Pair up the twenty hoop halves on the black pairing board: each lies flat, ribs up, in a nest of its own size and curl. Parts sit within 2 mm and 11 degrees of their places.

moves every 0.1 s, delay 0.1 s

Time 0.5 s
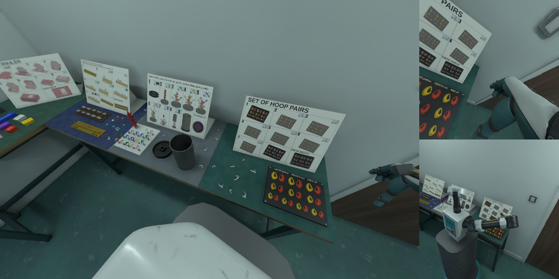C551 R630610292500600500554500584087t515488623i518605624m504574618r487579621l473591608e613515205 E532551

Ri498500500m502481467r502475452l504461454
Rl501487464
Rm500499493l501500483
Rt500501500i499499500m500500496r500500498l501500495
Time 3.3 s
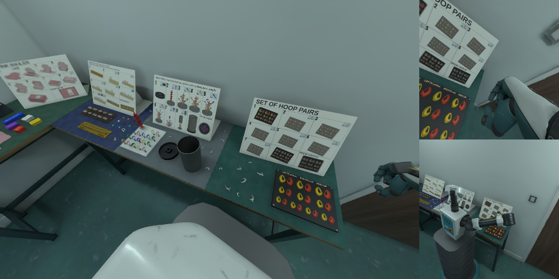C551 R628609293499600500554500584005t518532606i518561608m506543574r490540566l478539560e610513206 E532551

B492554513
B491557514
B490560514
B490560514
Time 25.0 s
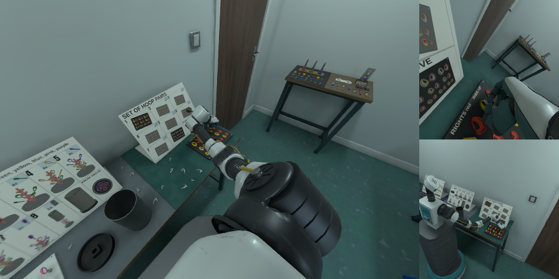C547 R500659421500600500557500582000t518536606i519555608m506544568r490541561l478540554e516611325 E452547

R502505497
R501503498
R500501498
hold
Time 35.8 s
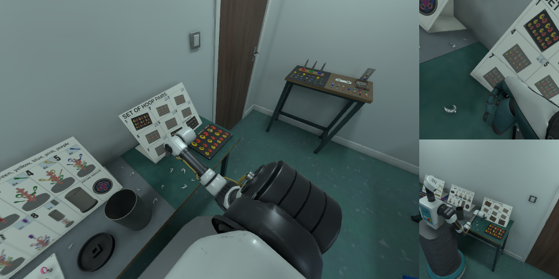C547 R450658368500600499416500554000t517538607i519552609m507544566r490541559l478541553e519629297 E452547

R522494510501519500500
R523495510501519499500
R522496509500520499500
R522496509500520500500
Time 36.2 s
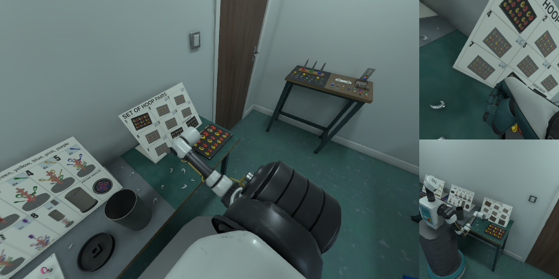C547 R458657372500600500431500572000t517538607i519552609m507544566r490541559l478541553e525630296 E452547

R522497510500520500500
R523497510500519499500
R523497510500520499500
R522496509501520500500
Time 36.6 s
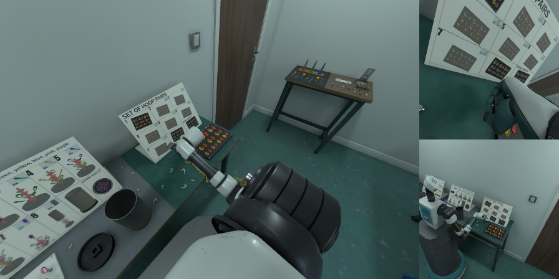C547 R468656377500600499457500590000t517538607i519552609m507544566r490541559l478541553e529629297 E452547

R522497509500520500500
R523497509500519499500
R523497510500519499500
R522497510500520499500
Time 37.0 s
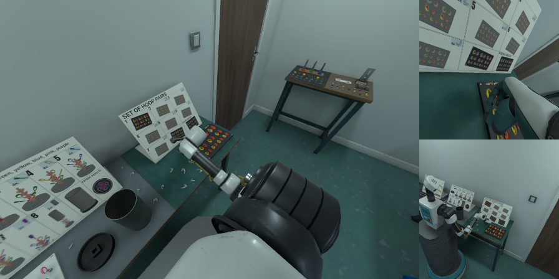C547 R476655380500600500480500598000t517538607i519552609m507544566r490541559l478541553e533628298 E452547

R522496510500520500500
R522496510501520500500
R522497510501520499500
R522496509500519499500
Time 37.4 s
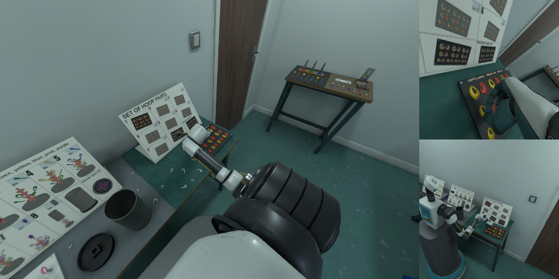C547 R487654385500600500512500599000t517538607i519552609m507544566r490541559l478541553e535627301 E452547

R522496509500519500500
R522496510500520500500
R522496510500520500500t502503498i501496497r500501499
R522497510500520499500
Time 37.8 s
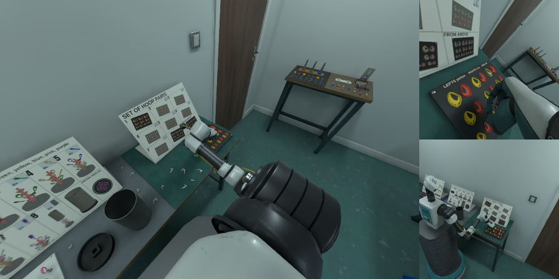C547 R496654389499600500538500592000t517538607i519552609m507544566r490541559l478541553e537625305 E452547

R523498510500520499500
R522498510500519500500
R522499509500519500500
R521501508500519499500
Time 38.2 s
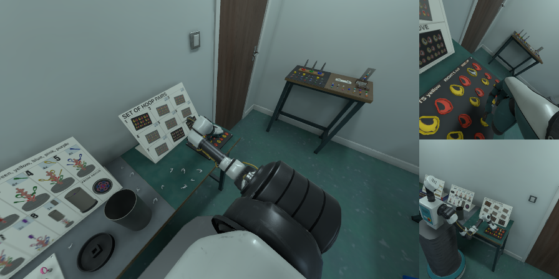C547 R505653394499600500562500578000t519538606i520552608m507544566r490542558l478541553e537622310 E452547

R519503508500518499500
R514505506500514500500
R509506503500511500500
R504505501500507500500
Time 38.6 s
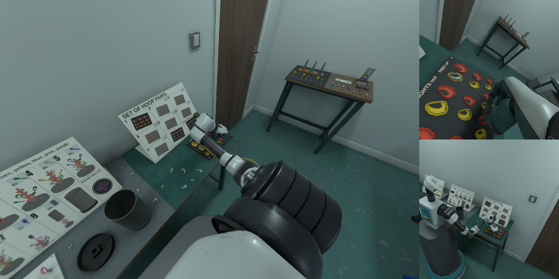C547 R512655397500600500577500564000t519538606i520552608m507544566r490542558l478541553e537620313 E452547

R502502500500504500500
R500500499
hold
hold
hold
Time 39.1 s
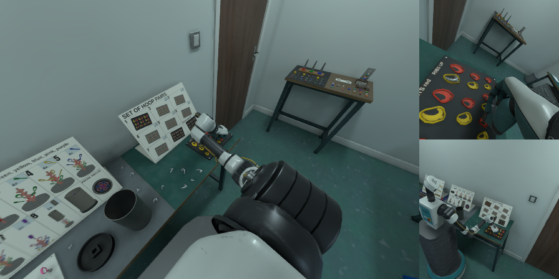C547 R513657397500600500581500558000t519538606i520552608m507544566r490542558l478541553e535620314 E452547

hold
R501503498501499499500
R502508498501497499500
R502510497500496500500
R501508498500497500500
R500506499
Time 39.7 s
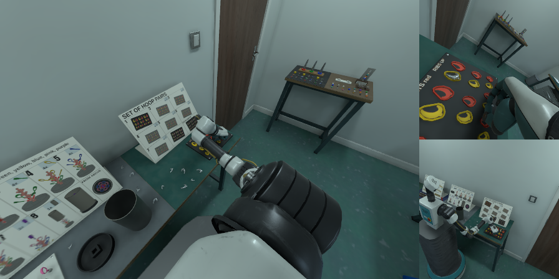C547 R514660397500600500579500561000t519538606i520552608m507544566r490542558l478541553e536620312 E452547

R500504499
R500502499
hold
hold
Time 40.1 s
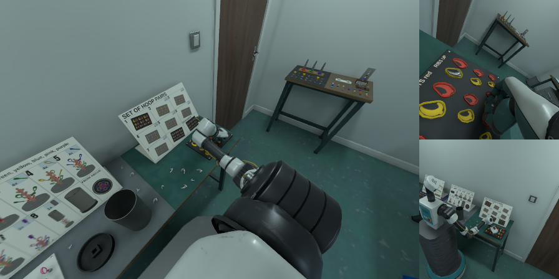C547 R514662397500600500579500562000t519538606i520552608m507544566r490542558l478541553e536621312 E452547

Rt500503499i500498498
Rt500501500i500499500
Rt500499500i500501500
Rt500496500i500503500
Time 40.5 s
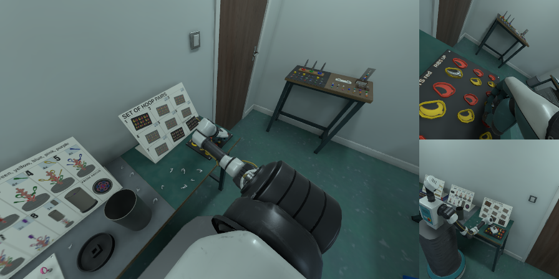C547 R514663397500600500579500562000t519538606i520552608m507544566r490542558l478541553e536621312 E452547

Rt500494501i500506500
Ri499510500m500499504r500500502l500500502
Rt499497500i498510500m500500506
Ri498506500m500500506r500498506l501497503
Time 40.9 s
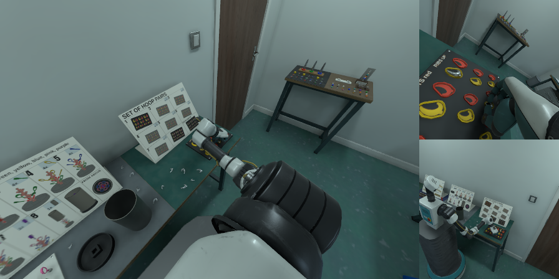C547 R514663397500600500579500562002t518534606i519557607m507544566r490542558l478541553e536621312 E452547

Ri499501500m500500505l501498503
Rr500499505l501499505
Rt500503499i500497499m500500501r500500502l500500502
Rt500504499m500500497r500501498l500501499
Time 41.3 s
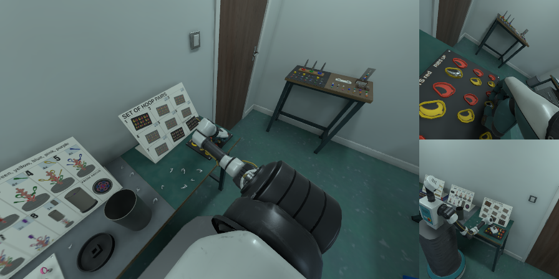C547 R514663397500600500579500562006t518532606i518563607m507544573r490540564l479539557e536621312 E452547

Rr500500497
Rm500500497r500500497l501501497
R500497499t500498501i500500501m500500503r500500503l500499502
R500495499t500497501i500501501m500499503r500500502l500500502
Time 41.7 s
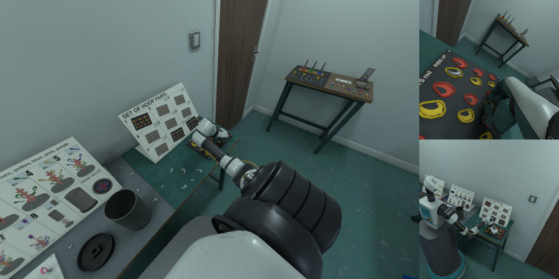C547 R514663397500600500579500562001t518536605i518560606m507544571r490540563l479540557e536621312 E452547

R500491499
R499487499m499500501r500500502l500500502
R497482499500498500500
R492478498500494500500
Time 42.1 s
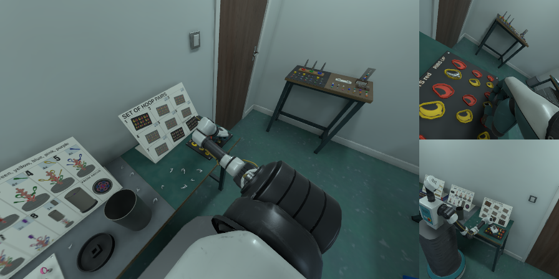C547 R514660397500600500579500562003t518533606i518561607m507543573r490540565l478539559e537620312 E452547

R485473496500490500500
R475469495500486500500
R467465494500483500500
R462463494500481500500
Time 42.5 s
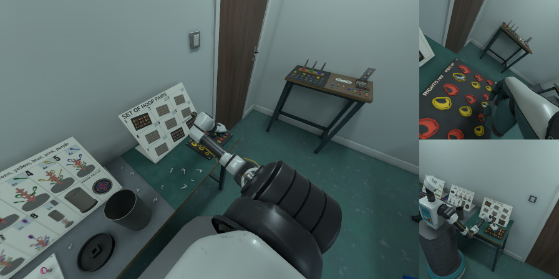C547 R510652396500600500572499569004t518533606i518561607m506543574r490540566l478539560e536620313 E452547

R460463493500480500500
R459464493500480500500
R460463493500481500500
R460463493500481500500
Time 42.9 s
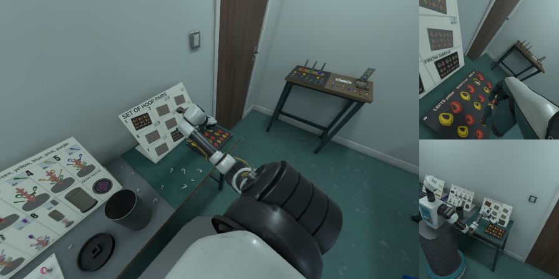C547 R495638394500600501551499586004t518533606i518561607m506543574r490540566l478539560e526621314 E452547

R462465493500482500500
R465469493500483500500
R473474494500486500500
R480480496500490500500
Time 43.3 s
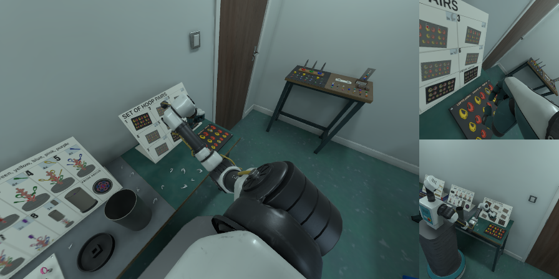C547 R478622391501600501525499597004t518533606i518561607m506543574r490540566l478539560e513619315 E452547

R488487497500494500500
R494494498
hold
hold
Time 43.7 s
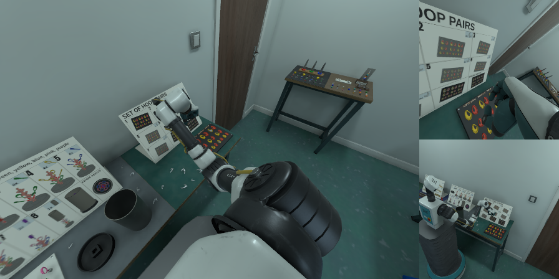C547 R472617390501600500515499599004t518533606i518561607m506543574r490540566l478539560e507617315 E452547

hold
B500502500
B499509502
B498518504
B496528505
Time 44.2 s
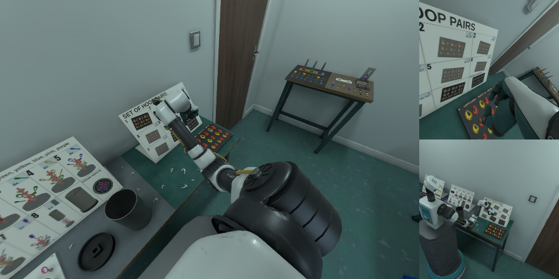C547 R471618390501600500515500599004t518533606i518561607m506543574r490540566l478539560e506617314 E452547

B495537507
B494544509
B494550510
B493555510
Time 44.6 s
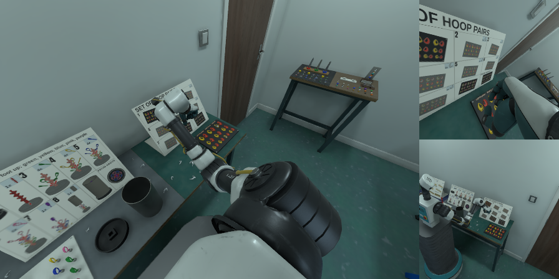C547 R471617389501600500515499599004t518533606i518561607m506543574r490540566l478539560e506617314 E452547

B492558511
B492561512
B492561512
B492560512
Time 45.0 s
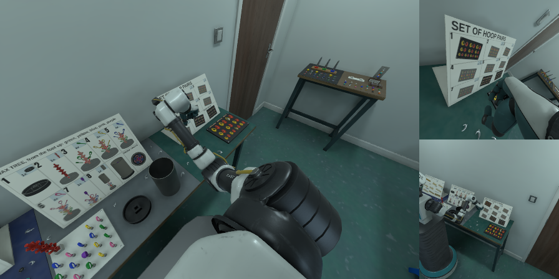C547 R471617390501600500515500599004t518533606i518561607m506543574r490540566l478539560e507617315 E452547

B493557511
B493553510
B494547509
B495539508
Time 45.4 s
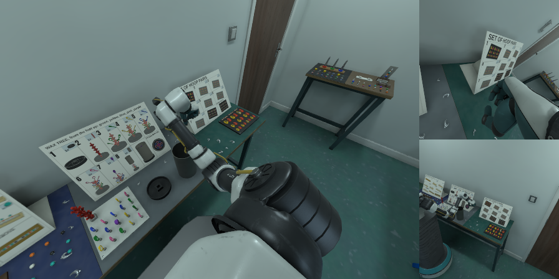C547 R472617391501600500515499599004t518533606i518561607m506543574r490540566l478539560e508617316 E452547

B496531506
B497522504
B498513503
B500507501
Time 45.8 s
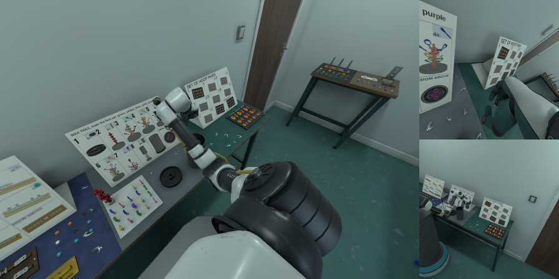C547 R472617391501600501515499599004t518533606i518561607m506543574r490540566l478539560e508617316 E452547

B502508501
B503518503
B505529506
B507540507
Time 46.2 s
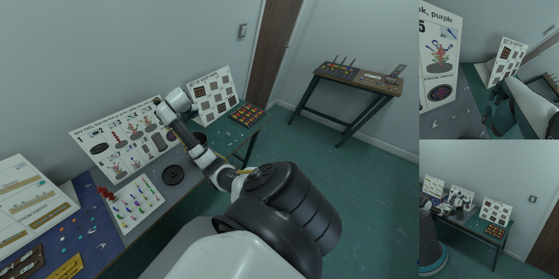C547 R471618390500600500515500599004t518533606i518561607m506543574r490540566l478539560e505617314 E452547

B508550509
B509556510
B510560511
B510564511
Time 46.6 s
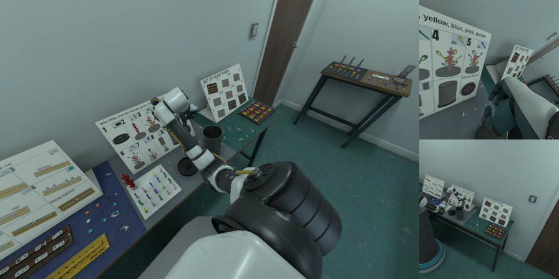C547 R471617389501600501515499599004t518533606i518561607m506543574r490540566l478539560e503617312 E452547

B510566511
B510565511
B510562511
B509557511
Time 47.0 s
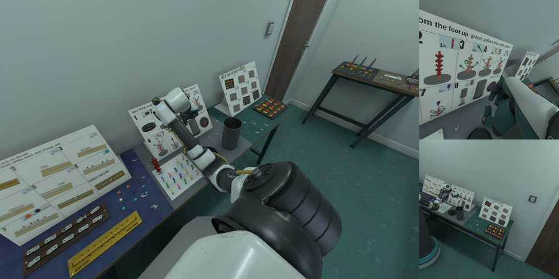C547 R471617390501600500515500599004t518533606i518561607m506543574r490540566l478539560e504617313 E452547

B508551510
B507543508
B506533505
B504523504
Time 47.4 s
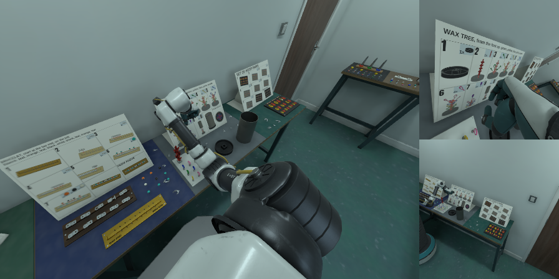C547 R472617391501600501515499599004t518533606i518561607m506543574r490540566l478539560e507617315 E452547

B502512502
hold
hold
hold
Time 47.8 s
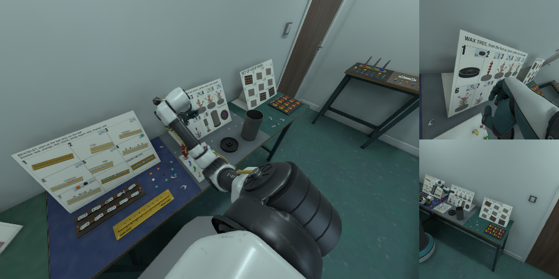C547 R472617391501600501515499599004t518533606i518561607m506543574r490540566l478539560e509617316 E452547

hold
hold
hold
hold
